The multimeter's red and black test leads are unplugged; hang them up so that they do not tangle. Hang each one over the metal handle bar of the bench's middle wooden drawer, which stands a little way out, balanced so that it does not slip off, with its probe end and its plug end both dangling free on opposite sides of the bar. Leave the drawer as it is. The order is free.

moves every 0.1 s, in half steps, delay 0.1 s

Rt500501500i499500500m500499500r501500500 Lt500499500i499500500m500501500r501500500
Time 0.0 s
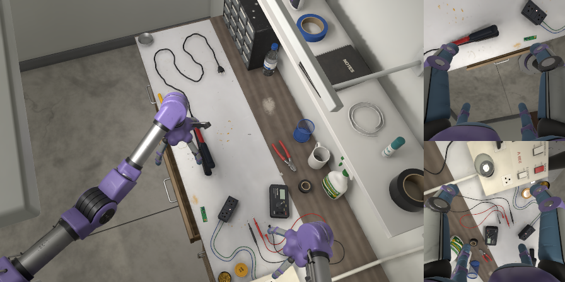C564 R581840304500600500427500569196t500390679i609500679m500609679r391500679 L475825405500600500573500431195t500610679i610500679m500390679r390500679

Rt500512500i488500500m500488500r512500500 Lt500488500i488500500m500512500r512500500
R499502502502500501500 L499498502499500498500i488500500m500512500r512500500
R497506505505498503500t500510499i489500499m500489499r511500499 L496496507497502495500t500490500i489500500m500511500r511500500
R497508505507498502500t500506499i490500499m500490499r510500499 L492494510494502491500t500494500i489500500m500511500r511500500
R496512507509496504500t500505500i489500500m500489500r511500500 L490492511493502489500t500495500i489500500m500511500r511500500
R492514510514496505500t500506500i488500500m500488500r512500500 L487492514491502488500t500495500i489500500m500511500r511500500
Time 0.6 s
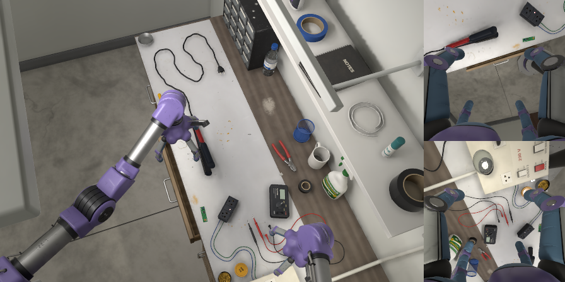C564 R581840305499600503427497568170t500404679i594500679m500594679r406500679 L474825406503600498572496431171t500596679i595500679m500405679r405500679

R489518515516494504500t500507500i487500500m500487500r513500500 L486490516490504484500t500493500i489500500m500511500r511500500
R489524520518492506500t500508500i488500500m500488500r512500500 L482486519489506482500t500492500i489500500m500511500r511500500
R488530524518492506500t500508500i488500500m500488500r512500500 L482484517489506480500t500492500i489500500m500511500r511500500
R488534526518492506500t500509500i488500500m500488500r512500500 L482482517488506478500t500491500i489500500m500511500r511500500
R487534528518492506500t500509500i488500500m500488500r512500500 L478484518490506478500t500491500i488500500m500512500r512500500
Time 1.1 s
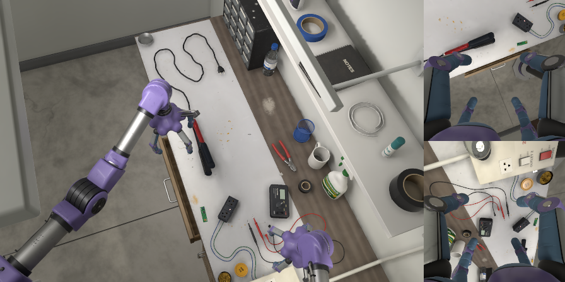C564 R578846310493598517423484562141t500416679i575500679m500575679r425500679 L471821410517598488567479429142t500585679i577500679m500423679r423500679

R487536528520492507500t500510500i488500500m500488500r512500500 L478482518493506479500t500491500i488500500m500512500r512500500
R489540528520490505500t500510500i488500500m500488500r512500500 L479482516493506479500t500491500i488500500m500512500r512500500
R485544531520490505500t500512500i488500500m500488500r512500500 L477478516492506477500t500491500i488500500m500512500r512500500
R483546531517492504500t500512500i488500500m500488500r512500500 L477480516494508477500t500489500i488500500m500512500r512500500
R482552534515492502500t500512500i488500500m500488500r512500500 L479480516497506480500t500488500i494500500m500506500r506500500
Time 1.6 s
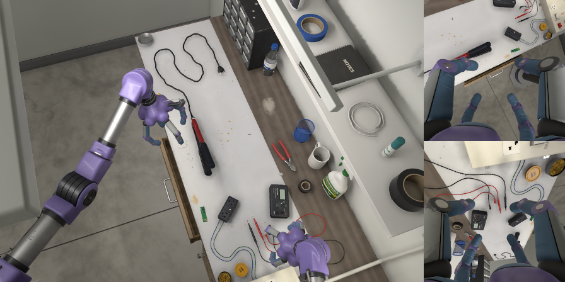C564 R575856317486594532419470551107t500431679i557500679m500557679r443500679 L466816414536591479557461428110t500571679i560500679m500440679r440500679

R485550529508492498500t500512500i488500500m500488500r512500500 L481482515497506480500t500488500i494500500m500506500r506500500
R486546524501492496500t500512500i488500500m500488500r512500500 L477482516496506478500t500487500
R487546522496494493500t500512500i488500500m500488500r512500500 L475480515498506478500t500493498i488500497m500512497r512500497
R489546521492496492500t500512500i488500500m500488500r512500500 L475478515500504477500t500495500i498500500m500502500r502500500
R490544519487496491500t500512500i488500500m500488500r512500500 L477478514500504477500t500498500i501500500m500499500r499500500
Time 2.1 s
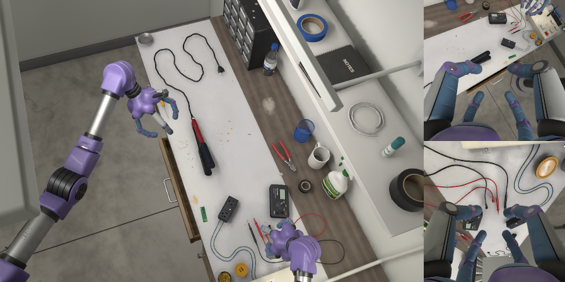C564 R570869325484592537415468543069t500451679i540500679m500540679r460500679 L460810418551582475544450425081t500552679i549500679m500451679r451500679

R492542519483496490500t500512500i494500500m500494500r506500500 L475478515498506478500
R493540514480496489500t500512500i494500500m500494500r506500500 L475476515500506475500
R493538512480498489500t500506500i497500499m500497499r503500499 L473476515502504475500
R496536509479498489500t500508496i483500493m500483493r517500493 L471478514502502477500
R498532507479498489500t500504500i499500500m500499500r501500500 L472478513500502477500
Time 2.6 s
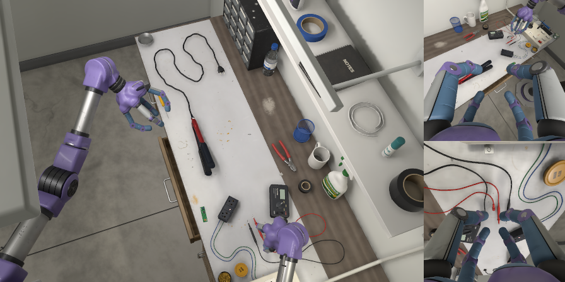C564 R568880329490597523412481543040t500469679i528500679m500528679r472500679 L454803422567569473528442423080t500550679i550500679m500451679r451500679

R498528507481500490500t500509496i488500494m500488494r512500494 L474478513500502477500
R499524504481500490500t500497502i507500503m500507503r493500503 L476480512501502479500
R499520502483500492500t500498502 L480482511501502481500
R499514502488500493500t500498503 L482486509502500485500
R498510501491500496500t500501501 L485488506501500489500
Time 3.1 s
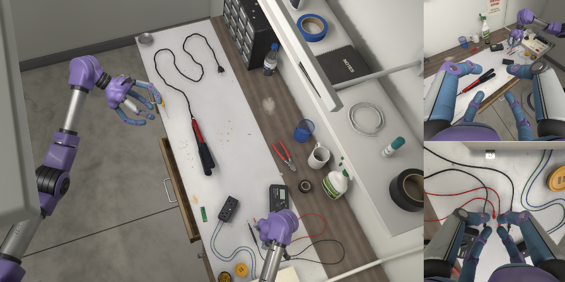C564 R568887330497600506410495544032t500472678i523500677m500523677r477500677 L448797426578555472515439422080t500550679i550500679m500450679r450500679

R500506500493500498500 L491492504500500492500
R500506500495500497500 L495496503500500494500
hold
hold
L502498499
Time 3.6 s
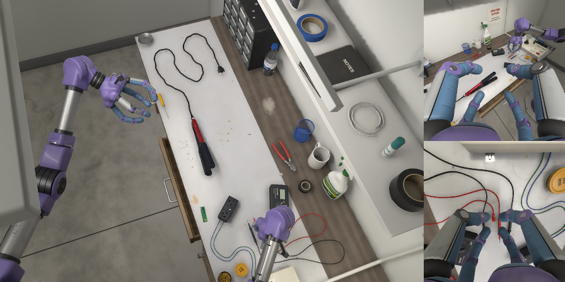C564 R568889330500600500410500544034t500473679i527500679m500527679r473500679 L446795427582550473511439422080t500550679i550500679m500450679r450500679

hold
hold
R500504500
R500510500
R500516500
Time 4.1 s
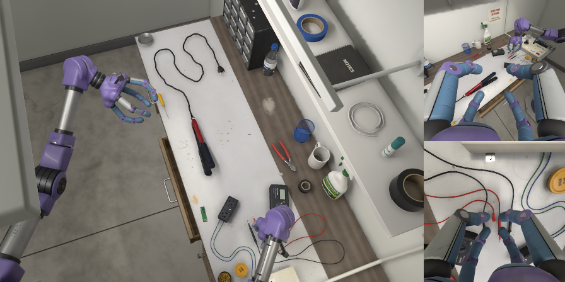C564 R568889330500600500410500544034t500473679i527500679m500527679r473500679 L446795427582550473511439422080t500550679i550500679m500450679r450500679

R500522500
R500524500
R500522500
R500516500
R500512500
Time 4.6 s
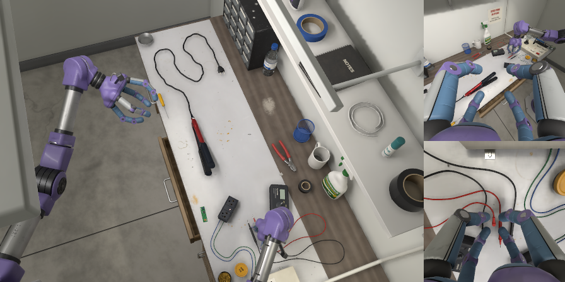C564 R568895330500600500410500544034t500473679i527500679m500527679r473500679 L446795427582550473511439422080t500550679i550500679m500450679r450500679

R500508500
R500506500
hold
hold
hold
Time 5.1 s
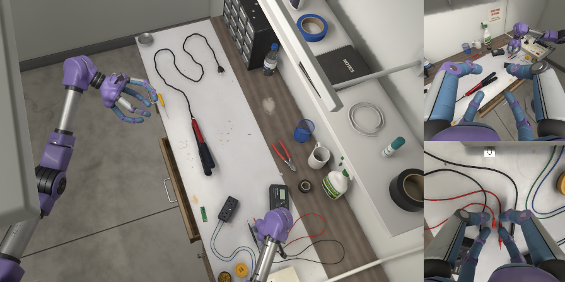C564 R568896330500600500410500544033t500473679i527500679m500525678r473500679 L446795427582550473511439422080t500550679i550500679m500450679r450500679

Rm501502501
Rt500506500i496500500m500497501r504500500
hold
Rt500506500i495500500m501497501r505500500
Rt500506499i495500500m501496500r505500500
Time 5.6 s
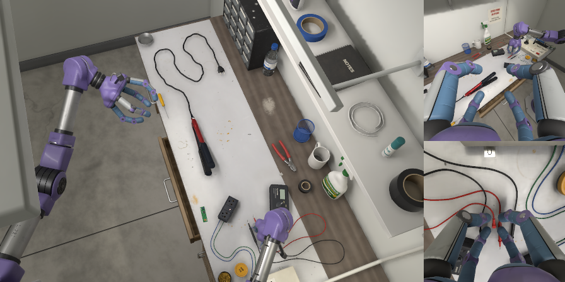C564 R568897330500600500410500544027t500478679i524500679m499523679r476500679 L446795427582550473511439422080t500550679i550500679m500450679r450500679

Rt500506500i495500500m501496500r505500500
Rt500505500i495500500m500496500r505500500
Rt500505500i495500500m500496500r505500500
Rt500501500i494500500m500496501r505500500
Ri500500499m500501500r506500499
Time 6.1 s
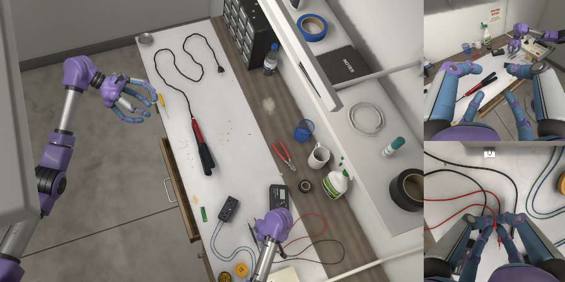C564 R568897330500600500410500544014t500485679i518500680m500518678r483500679 L446795427582550473511439422080t500550679i550500679m500450679r450500679

Rt500503498i496500498m500498499r503500498
Rt500510495i489500494m500491495r510500494
Rt500513493i483499491m500485492r514500491
R500496500t500511494i484499491r514500492
R500482500
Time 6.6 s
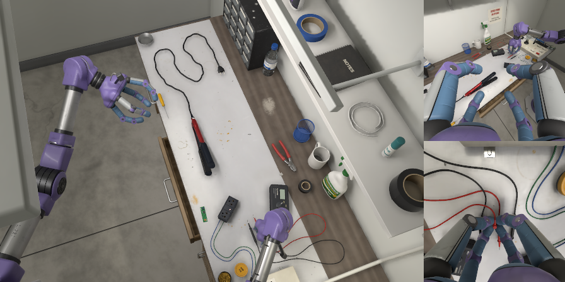C564 R568897330500600500410500544010t500487679i516501679m500516678r486499678 L446795427582550473511439422080t500550679i550500679m500450679r450500679

R500464500 L502500499
R499442502502500501500
R498422507507498504500 L503500497
R497406511514498507500t500511493i483498490m499485491r515501491 L503500497499500498500
R495398514519498508500t500513493i482498489m499483490r517501490 L503500497
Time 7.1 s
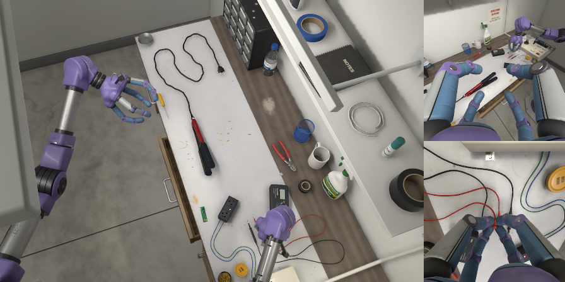C564 R567885331499600503410498544009t500487679i515502678m501515678r486499678 L446795427582550473511439422080t500550679i550500679m500450679r450500679

R493394514519498510500t500514492i480498488m499482489r519501488 L504498499499502498500
R491392513519498510500 L506498498
R492394510519500510500 L508498498499502498500
R492394510517500510500 L507500496
R492392510517500510500 L507500496497502497500
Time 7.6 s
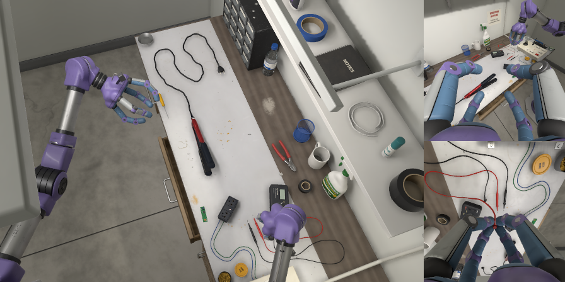C564 R565857334493598520410485541008t500488678i514502678m501515677r487499678 L448795426583548471509438422080t500550679i550500679m500450679r450500679

R492392508515500511500 L507500496
R493394506515502509500 L507498496499502496500
R493394506515502509500 L509498496
R493394506517502510500 L511500495499502496500
R495394505517504510500 L511500493497502497500
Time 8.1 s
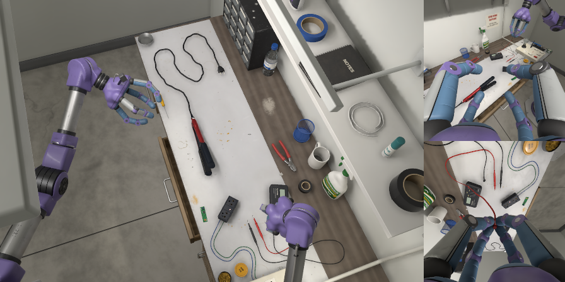C564 R563828337486593534412473539008t500488678i514502678m501515677r487499678 L450794425584546469506437423080t500550679i550500679m500450679r450500679

R497394505517504510500 L513498493497502497500
R495394505517504510500t500512493i482498490m499484491r517501490 L513498495499502496500
R497396505517504510500t500514492i480498488m499482489r518501489 L515498494498504494500
R497396503517504510500 L514498492498504494500
R497394503520504511500 L514498492498502494500
